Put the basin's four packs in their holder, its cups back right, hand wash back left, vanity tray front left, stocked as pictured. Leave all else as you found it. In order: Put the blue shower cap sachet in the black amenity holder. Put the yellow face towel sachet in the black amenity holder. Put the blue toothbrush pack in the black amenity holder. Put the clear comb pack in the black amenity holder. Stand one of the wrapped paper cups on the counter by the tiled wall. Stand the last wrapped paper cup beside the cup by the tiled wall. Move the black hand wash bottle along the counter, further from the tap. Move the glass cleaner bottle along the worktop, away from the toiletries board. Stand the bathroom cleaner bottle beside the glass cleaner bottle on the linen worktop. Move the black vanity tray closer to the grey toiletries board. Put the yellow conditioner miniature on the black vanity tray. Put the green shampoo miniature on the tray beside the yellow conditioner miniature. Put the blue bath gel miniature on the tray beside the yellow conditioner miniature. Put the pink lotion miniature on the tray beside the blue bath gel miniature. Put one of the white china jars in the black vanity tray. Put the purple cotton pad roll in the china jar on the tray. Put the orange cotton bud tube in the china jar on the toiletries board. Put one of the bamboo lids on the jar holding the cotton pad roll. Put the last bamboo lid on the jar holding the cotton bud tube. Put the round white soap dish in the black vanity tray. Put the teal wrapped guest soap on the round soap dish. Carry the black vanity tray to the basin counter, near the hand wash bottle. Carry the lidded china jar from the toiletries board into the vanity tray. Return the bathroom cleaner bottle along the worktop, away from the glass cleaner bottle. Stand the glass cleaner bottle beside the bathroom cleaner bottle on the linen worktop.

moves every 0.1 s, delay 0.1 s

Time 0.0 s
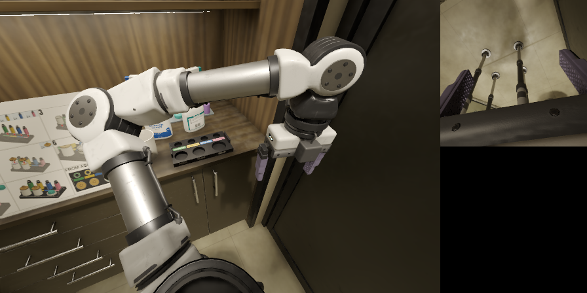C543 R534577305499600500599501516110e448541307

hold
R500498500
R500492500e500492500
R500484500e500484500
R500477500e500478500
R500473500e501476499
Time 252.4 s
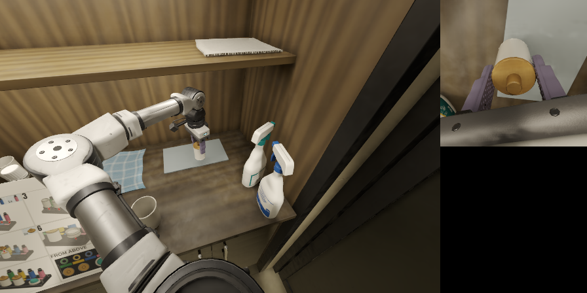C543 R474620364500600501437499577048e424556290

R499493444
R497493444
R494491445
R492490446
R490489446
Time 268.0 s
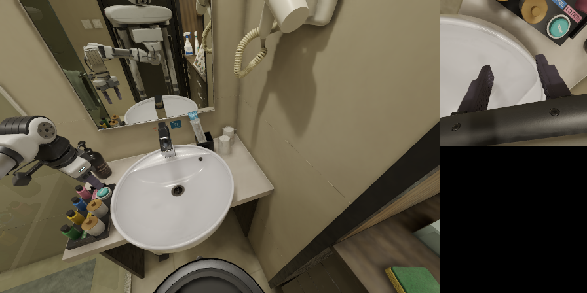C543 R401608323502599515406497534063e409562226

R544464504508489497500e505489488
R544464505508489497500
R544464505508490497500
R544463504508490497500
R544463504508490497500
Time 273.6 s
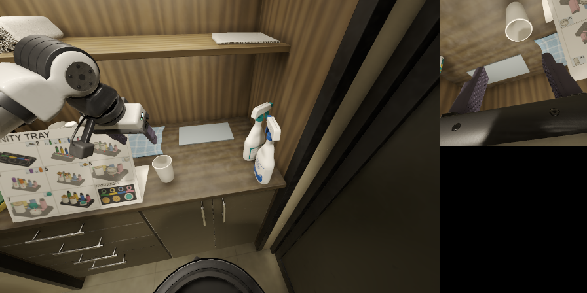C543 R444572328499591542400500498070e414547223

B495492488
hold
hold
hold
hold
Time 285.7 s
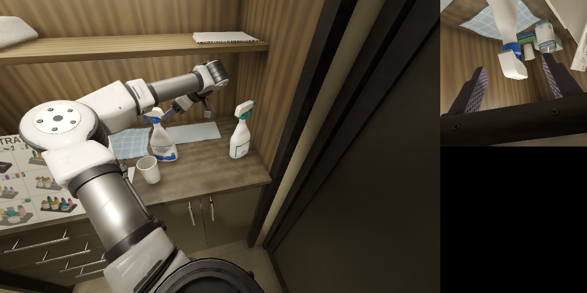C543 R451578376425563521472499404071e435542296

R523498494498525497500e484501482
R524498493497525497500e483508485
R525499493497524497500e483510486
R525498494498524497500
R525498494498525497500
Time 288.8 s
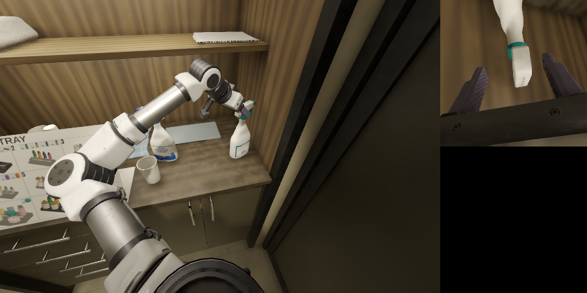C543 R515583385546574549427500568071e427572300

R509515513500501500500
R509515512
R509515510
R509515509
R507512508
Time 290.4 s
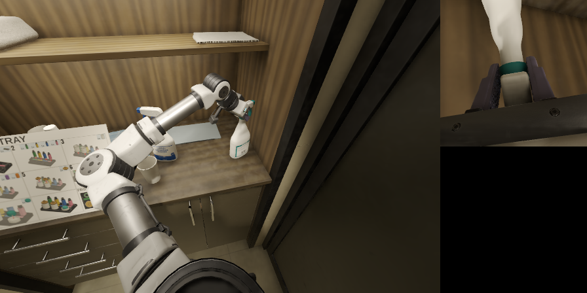C543 R521593392546574548427500569033e432576305

R499500500500500500493
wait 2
R495493500
R487487500
R474485501
R461489500501501500500
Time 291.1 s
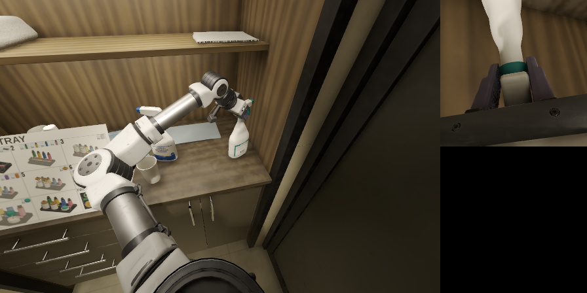C543 R518590392546575548427500569033e430575303

R453494501
R451495502501502500500
R452496502
R453496501
R454497501500501499500
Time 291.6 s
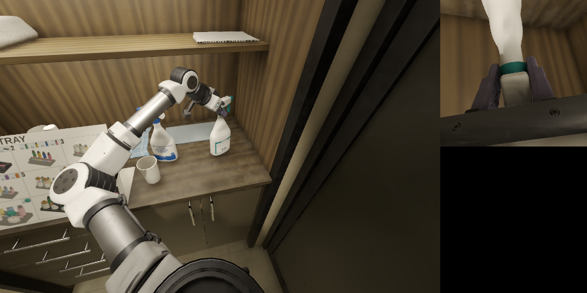C543 R493588393547575547429500571033e422579294

R457498501500502499500
R466500501501502500500
R475501500
R482503500
R485505500
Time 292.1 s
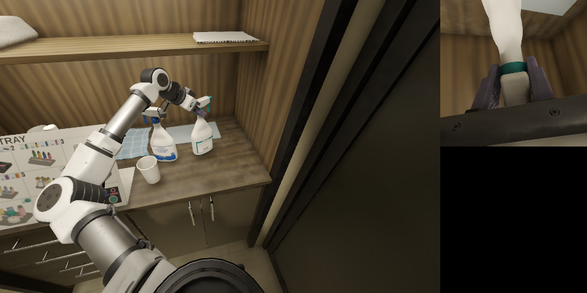C543 R475589393548575546431499572033e419582289

R492504500
R498500499
hold
R500497499
hold
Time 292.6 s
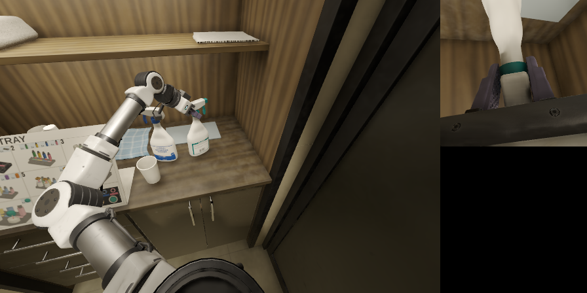C543 R472591394548575546431500572033e418583288

R500500499
R500502499
R500503499500500499500e501506502
R500503499
R500498499
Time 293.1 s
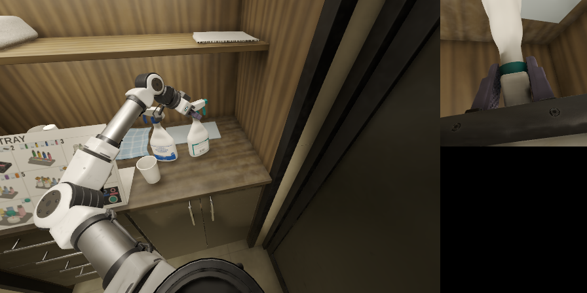C543 R472592394548574547431500572033e418585288

hold
hold
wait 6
R501500500500500500538
hold
hold
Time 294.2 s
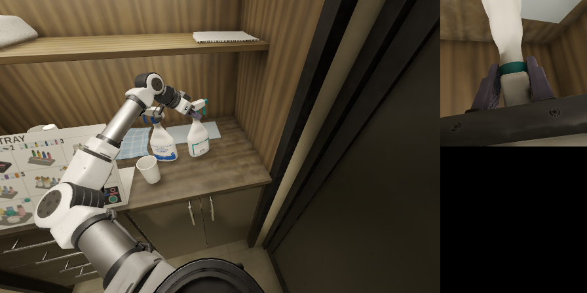C543 R473592394548574546431500572038e419584288

hold
hold
hold
R496496496
R491487490
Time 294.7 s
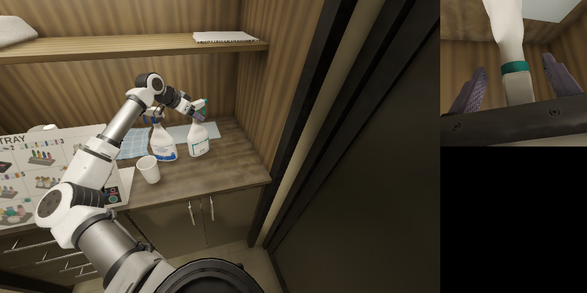C543 R473592394548574546431500572071e418584288

R485477484
R481471480
R481470476
R484472472
R490477464499499500500
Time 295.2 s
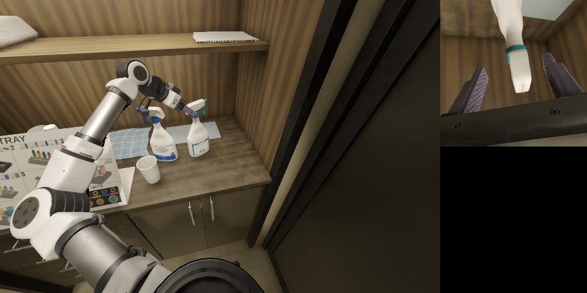C543 R464578382548574546431500572071e414579280

R498484456499498500500
R504489449499498501500
R506491447499498501500
R507492447499498501500
R507492447499498500500
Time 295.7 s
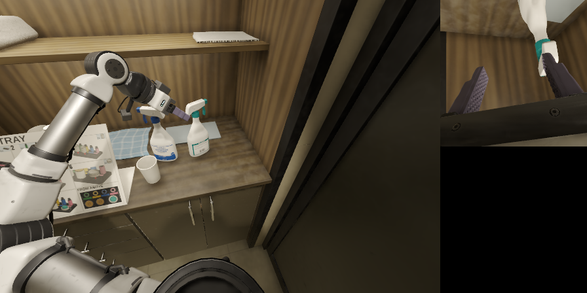C543 R465572359545575548428500570071e408578261

R506492448499498500500
R506492448499498500500
R506493454499498500500
R505495465
R503497479499500500500
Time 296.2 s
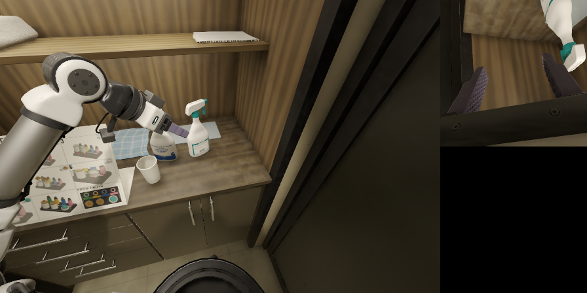C543 R468567332543576549425499566071e405578243

R501499491499500500500
hold
hold
hold
hold
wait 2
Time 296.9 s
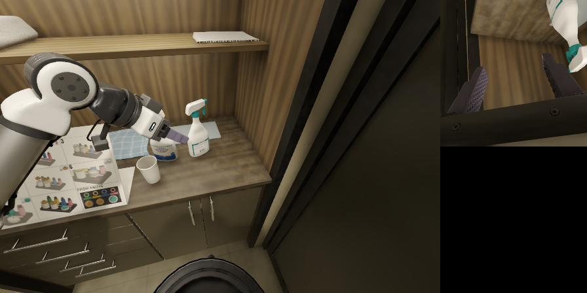C543 R469567330543576548425500566071e405578242

R500500501
hold
hold
hold
hold
hold
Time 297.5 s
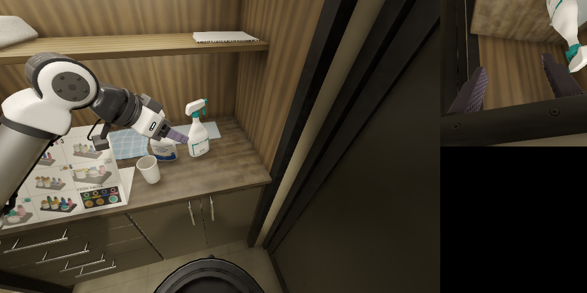C543 R469567330543576548425500566071e405578242

hold
hold
hold
hold
hold
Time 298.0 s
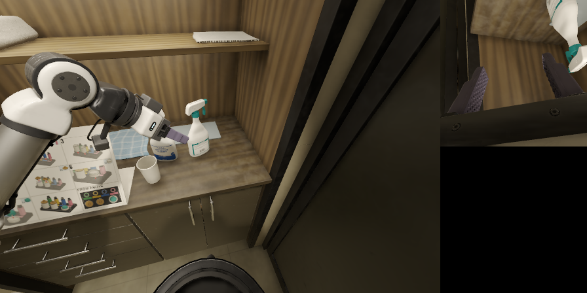C543 R469567330543576548425500566071e405578242

done
